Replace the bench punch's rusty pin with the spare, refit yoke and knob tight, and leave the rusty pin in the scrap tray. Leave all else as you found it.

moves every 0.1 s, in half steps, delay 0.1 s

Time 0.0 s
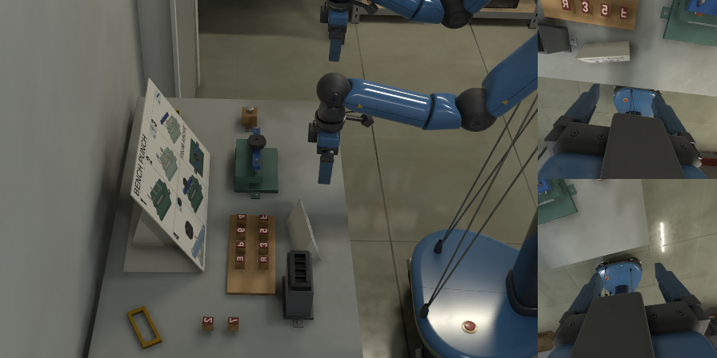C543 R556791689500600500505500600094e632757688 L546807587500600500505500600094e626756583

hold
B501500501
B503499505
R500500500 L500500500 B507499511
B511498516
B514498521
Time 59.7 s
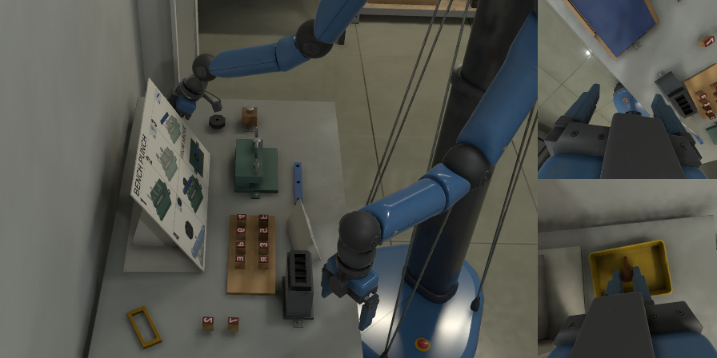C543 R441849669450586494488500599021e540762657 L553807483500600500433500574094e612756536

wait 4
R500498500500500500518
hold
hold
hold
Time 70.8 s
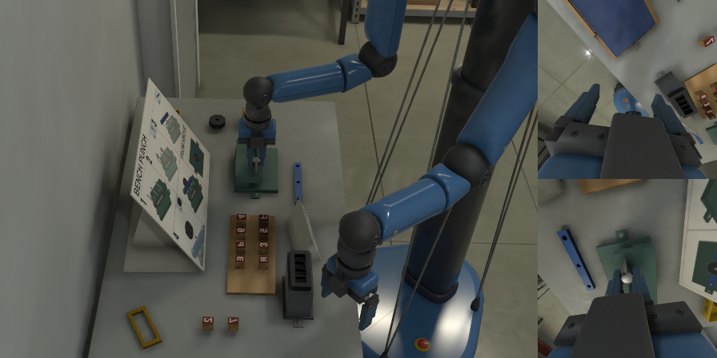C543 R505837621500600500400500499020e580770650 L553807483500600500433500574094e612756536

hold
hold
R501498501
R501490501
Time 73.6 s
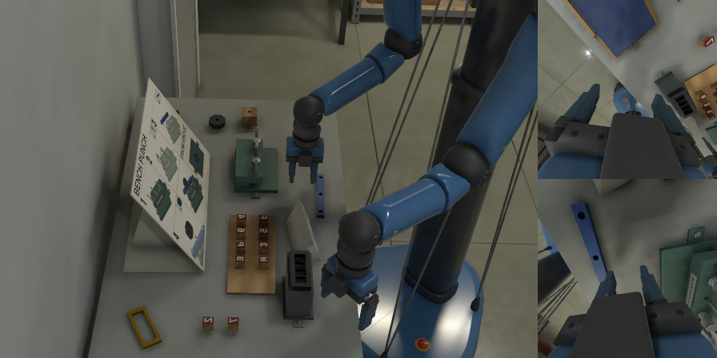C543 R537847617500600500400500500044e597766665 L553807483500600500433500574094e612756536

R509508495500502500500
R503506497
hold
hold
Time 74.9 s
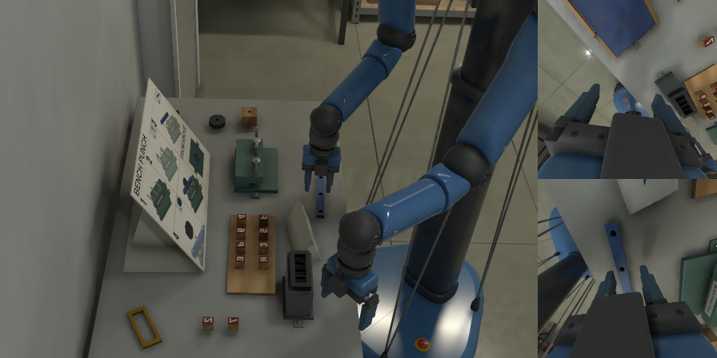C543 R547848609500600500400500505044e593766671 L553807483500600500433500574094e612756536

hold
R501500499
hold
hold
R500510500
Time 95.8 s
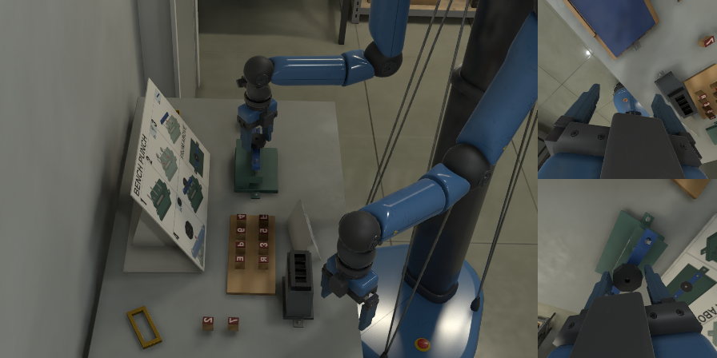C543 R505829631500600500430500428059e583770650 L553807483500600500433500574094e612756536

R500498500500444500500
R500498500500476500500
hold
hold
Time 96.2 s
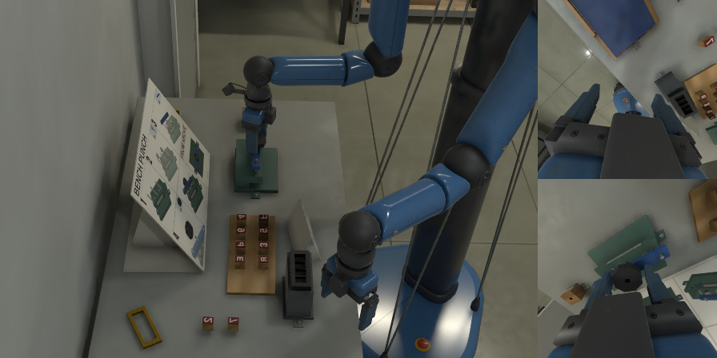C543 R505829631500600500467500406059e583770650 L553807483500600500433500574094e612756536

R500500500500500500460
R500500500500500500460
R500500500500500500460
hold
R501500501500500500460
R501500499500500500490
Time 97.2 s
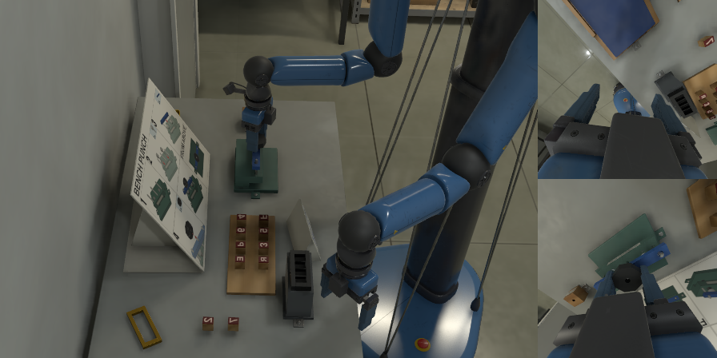C543 R505829631500600500457500410046e583770650 L552807483500600500433500574094e612756536

R501500499500600500500
R500500500501606501500
R500500500501608501500
R500500500500608500500
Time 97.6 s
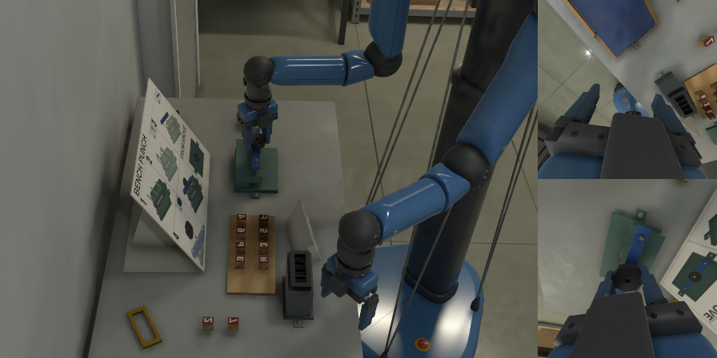C543 R505829631500600500408500460046e583770650 L553807483500600500433500574094e612756536

R500500500500608500500
R500500500501606501500
R499500499500606500500
R499500499500608500500
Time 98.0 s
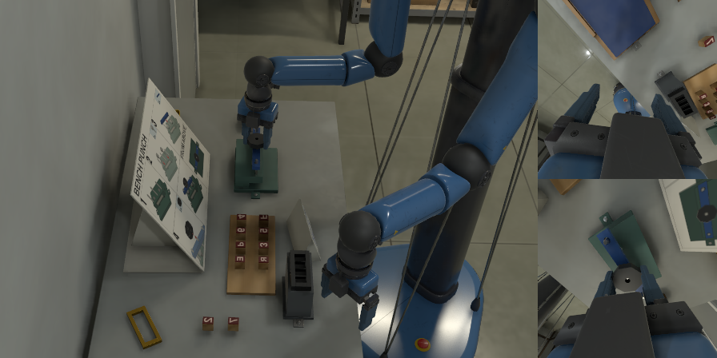C543 R506829631500600500409500541046e583770650 L553807483500600500433500574094e612756536

R499500499501608501500
R499500499501608499500
R500500500501608499500
R500500500500608500500
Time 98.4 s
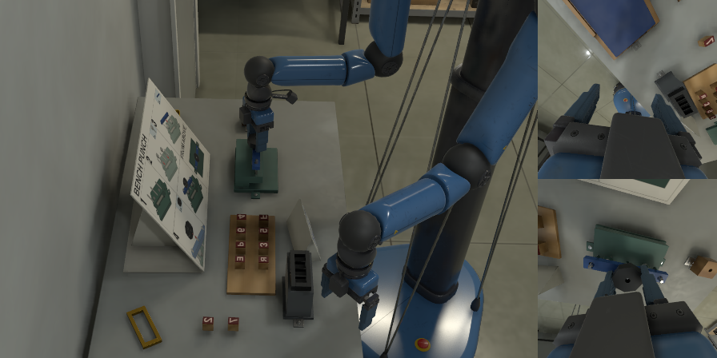C543 R506829631500600500468500595046e583770650 L553807483500600500433500574094e612756536

R500500500500608500500
R500500500501606499500
R500500500500606500500
R500500500500608500500
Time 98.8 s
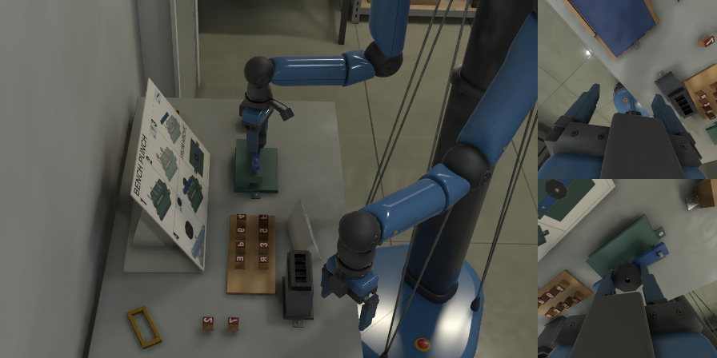C543 R506829631500600500548500588046e583770650 L553807483500600500433500574094e612756536

R500500500500608500500
R500500500500608500500
R500500500500608500500
R500500500500608500500
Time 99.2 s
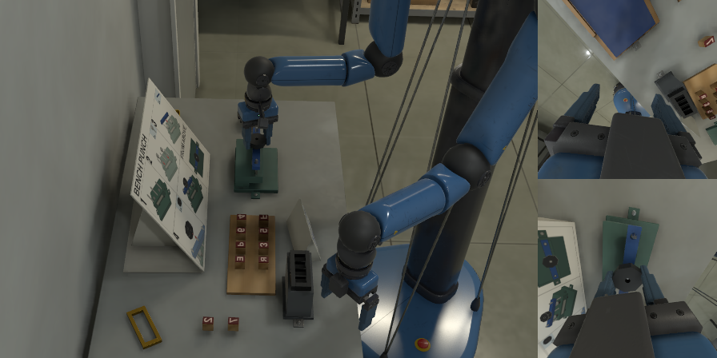C543 R505829631500600500597500524046e583770650 L553807483500600500433500574094e612756536

R500500500500608500500
R500500500500608500500
R500500500500604500500
R500500500500590500500
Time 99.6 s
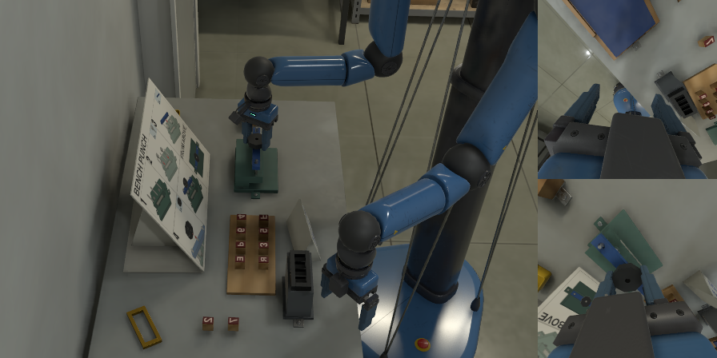C543 R505829631500600500583500444046e583770650 L553807483500600500433500574094e612756536

R500500500500570500500
R500500500500540500500
hold
hold
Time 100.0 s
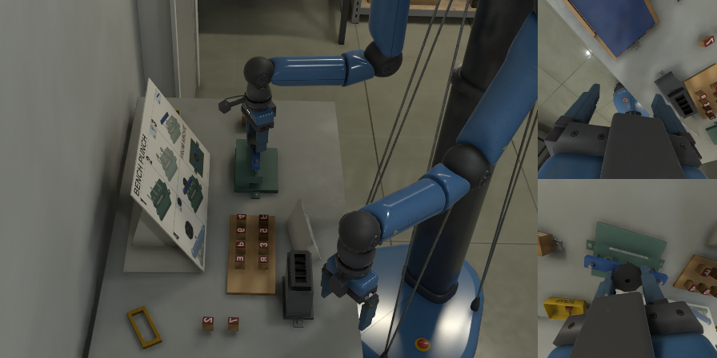C543 R505829631500600500544500410046e583770650 L553807483500600500433500574094e612756536

R500500500500500500513
hold
hold
hold
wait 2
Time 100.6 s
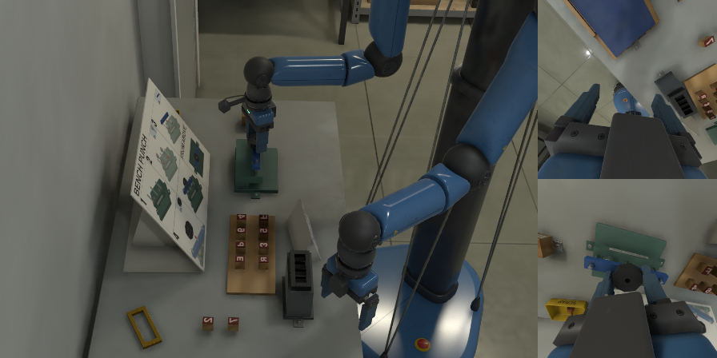C543 R505829631500600500543500410058e583770650 L553807483500600500433500574094e612756536

R501500501500494500500
R501500501500468500500
R500498500500440500500
R500498500500416500500
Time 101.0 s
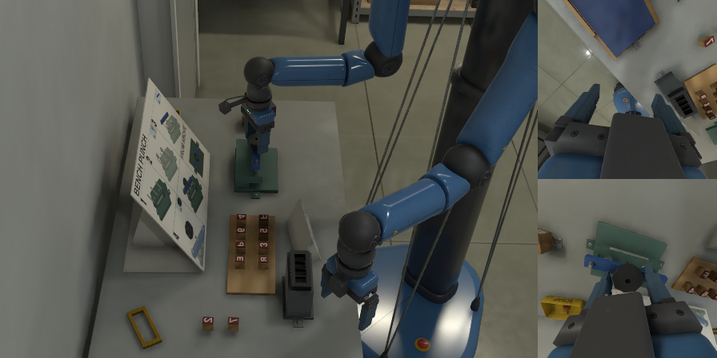C543 R505829631500600500553500415059e583770650 L553807483500600500433500574094e612756536

R500500500500400500500
R500500500500394500500
R500500500499392499500
R500500500499392499500
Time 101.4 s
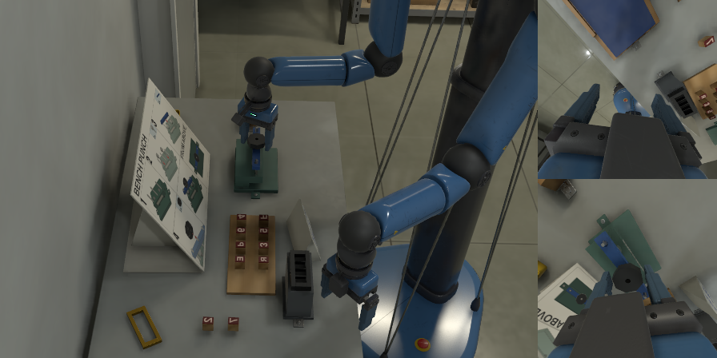C543 R505829631500600500596500471059e583770650 L553807483500600500433500574094e612756536

R500500500500394500500
R501498501500394500500
R503498500500392500500
R500500500500392500500
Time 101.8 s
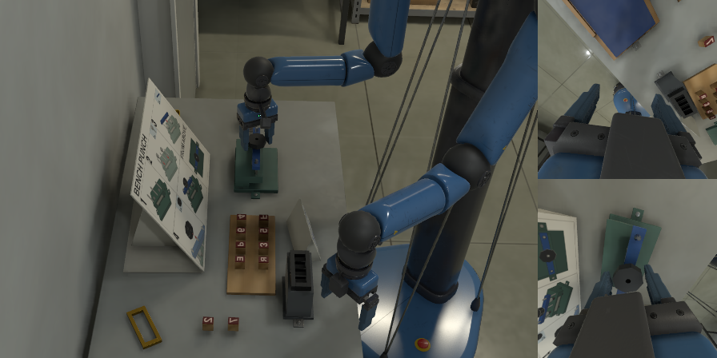C543 R505829631500600500586500551059e583770650 L553807483500600500433500574094e612756536

R500500500500392500500
R500500500500394500500
R500500500500394500500
R500500500500394500500
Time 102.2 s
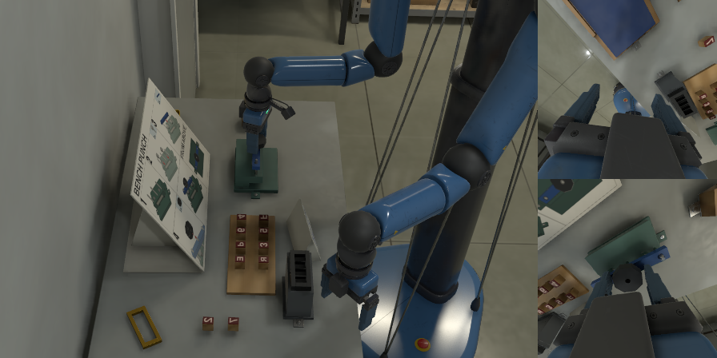C543 R505829631500600500521500598059e583770650 L553807483500600500433500574094e612756536

R500498500500392500500
R500498500500392500500
R500500500500394500500
R500500500500394500500
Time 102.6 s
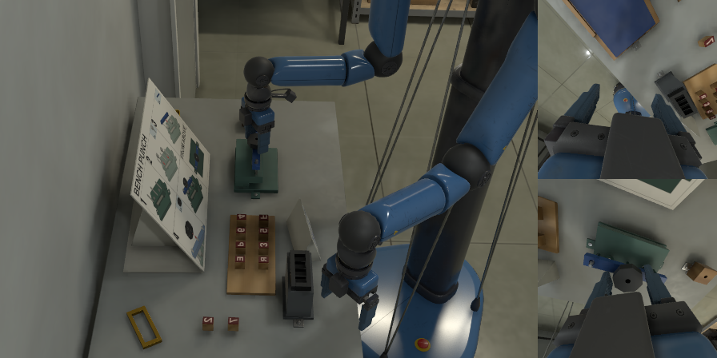C543 R505829631500600500442500581059e583770650 L553807483500600500433500574094e612756536

R501500501500392500500
R501500501500392500500
R500500500500394500500
R500498500500392500500
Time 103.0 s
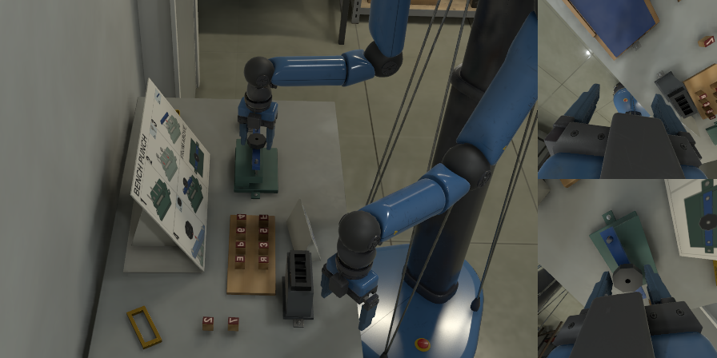C543 R505829631500600500401500513059e583770650 L553807483500600500433500574094e612756536

R500498500500392500500
R500500500500394500500
R500500500500396500500
R500500500500410500500
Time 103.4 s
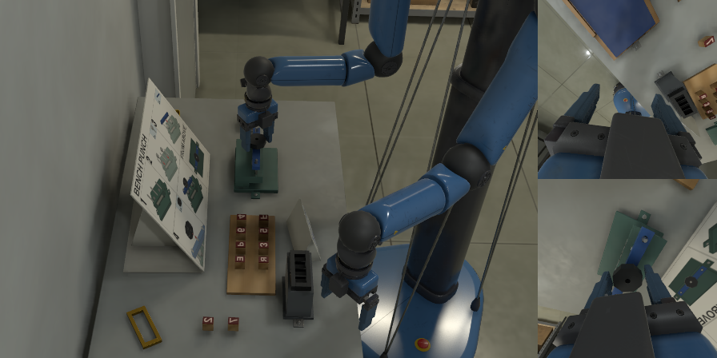C543 R505829631500600500423500436059e583770650 L553807483500600500433500574094e612756536

R500500500500430500500
R500500500500460500500
hold
hold
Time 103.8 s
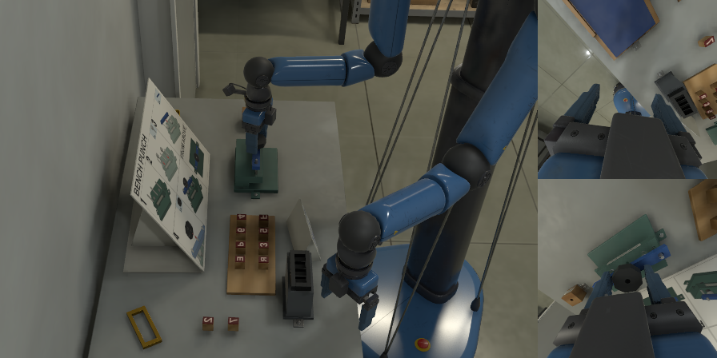C543 R505829631500600500466500406059e583770650 L553807483500600500433500574094e612756536

R500498500500500500460
R500498500500500500460
R500500500500500500460
hold
R501500501500500500460
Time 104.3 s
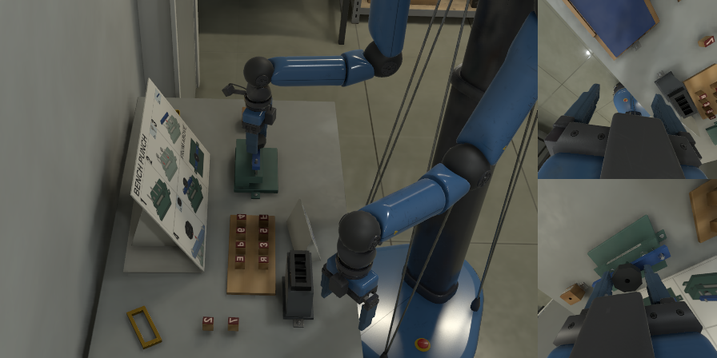C543 R505829631500600500467500406051e583770650 L553807483500600500433500574094e612756536

R500498500499500501490
R500498500500506500490
R500498500500532500490
R500498500499560501500
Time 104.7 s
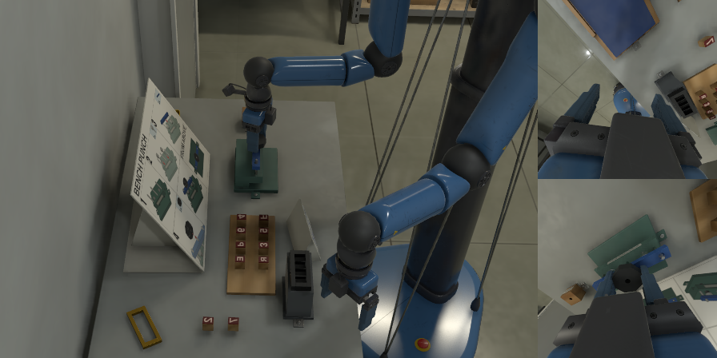C543 R505829631500600500466500406046e583770650 L552807483500600500433500574094e612756536

R500498500499584501500
R500498500500600500500
R500498500500606500500
R500498500501608501500
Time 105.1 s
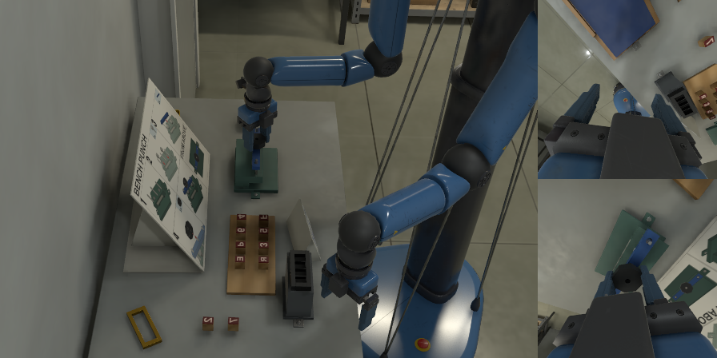C543 R505829631500600500418500443046e583770650 L553807483500600500433500574094e612756536

R500498500501608501500
R500498500501608501500
R500498500501608501500
R500498500501606501500
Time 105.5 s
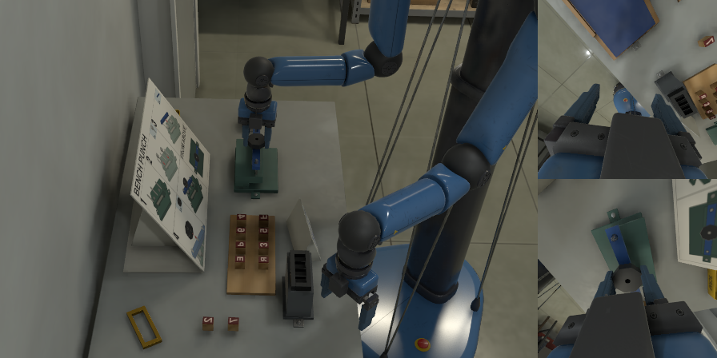C543 R505829631500600500402500522046e583770650 L553807483500600500433500574094e612756536

R500498500501606501500
R500498500500608500500
R500498500500608500500
R500498500503608500500
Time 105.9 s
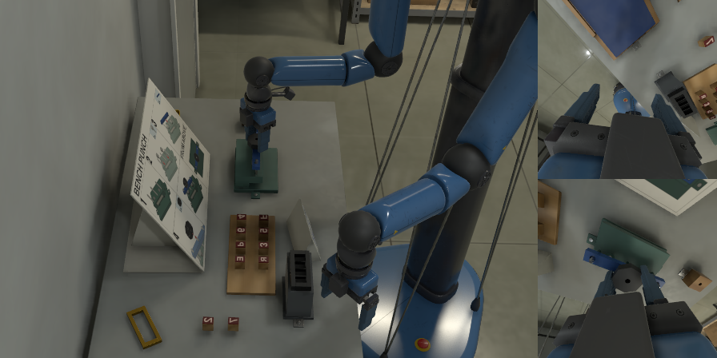C543 R506829631500600500450500586046e583770650 L553807483500600500433500574094e612756536

R500498500501608499500
R500498500500606500500
R500498500501606499500
R500498500501608499500
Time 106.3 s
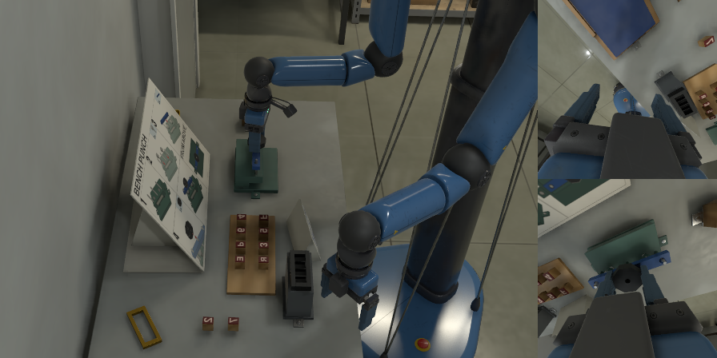C543 R506829631500600500529500596046e583770650 L553807483500600500433500574094e612756536

R500498500500608500500
R500498500500608500500
R500498500501608499500
R500498500501608499500
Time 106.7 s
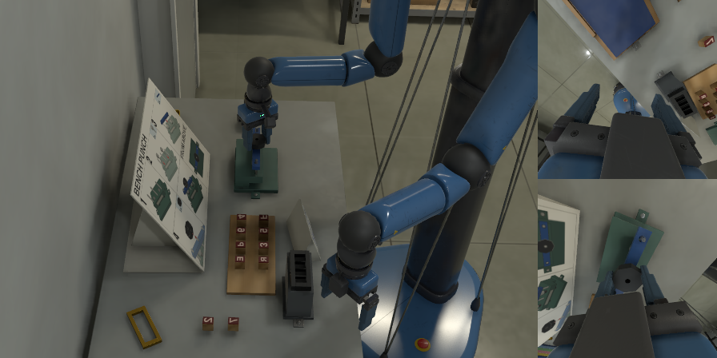C543 R505829631500600500590500543046e583770650 L553807483500600500433500574094e612756536

R500498500500608500500
R500496500500606500500
R500496500500608500500
R500496500500606500500
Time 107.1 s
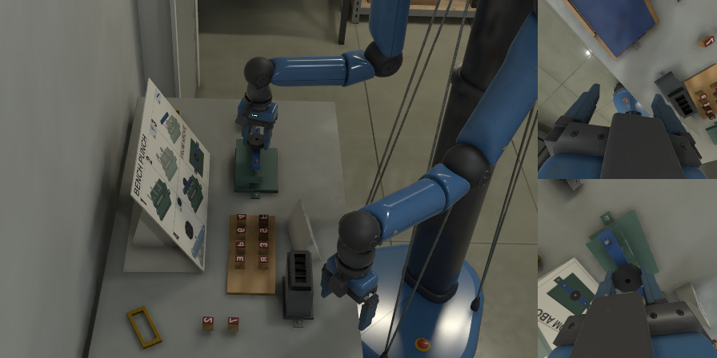C543 R505829631500600500593500463046e583770650 L552807483500600500433500574094e612756536

R500496500500590500500
R500496500500570500500
R500496500500540500500
hold
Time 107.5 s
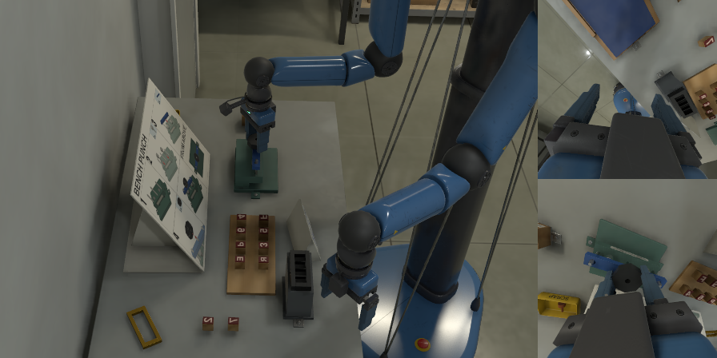C543 R505829631500600500549500413046e583770650 L553807483500600500433500574094e612756536

R500496500500502500500
hold
R500496500500500500513
hold
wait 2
